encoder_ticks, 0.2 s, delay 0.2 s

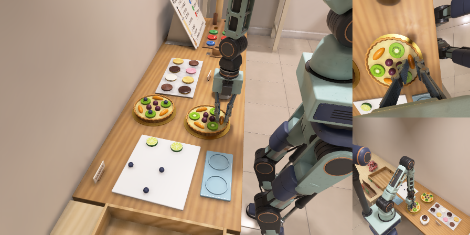R joints -4 40 -2 139 30 2 61, 329 12 46, 0 0 -100, -100 -3 0, 21. Torso joints 427. Base. Camera 336 775 678, 16 -74 -65, -97 -22 1
2004,2504,2031,3624,2387,2068,2742,21,427,0,0,2048

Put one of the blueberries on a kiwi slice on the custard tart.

1942,2456,1984,3627,2385,2124,2752,22,427,0,0,2048
